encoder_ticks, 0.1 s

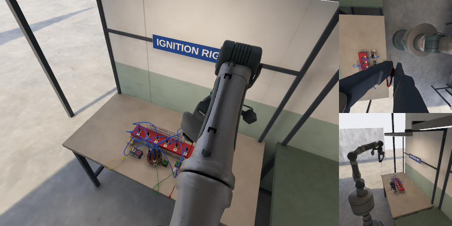R joints 17 -7 84 3 109 -68, 342 -88 736, -9 8 -99, -77 62 12, 8. Torso joints 330. Base. Camera 14 10 1179, 70 4 -71, 7 -100 2
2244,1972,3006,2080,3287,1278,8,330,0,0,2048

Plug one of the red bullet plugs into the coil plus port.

2244,1972,3006,2079,3287,1277,0,330,0,-1,2048
